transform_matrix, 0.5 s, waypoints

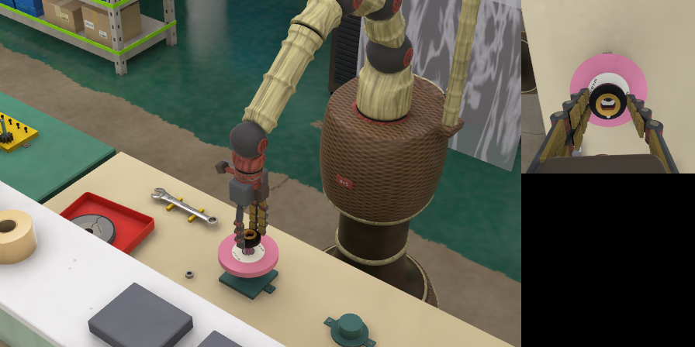R 702 74 156, 1 0 -100, 99 11 1, 56. Camera 1714 1014 1431, -59 -52 -62, -67 74 0
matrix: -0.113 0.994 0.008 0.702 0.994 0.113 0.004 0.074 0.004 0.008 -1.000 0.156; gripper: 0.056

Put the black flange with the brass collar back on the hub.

matrix: -0.109 0.994 0.009 0.704 0.994 0.109 -0.001 0.072 -0.002 0.008 -1.000 0.141; gripper: 0.047
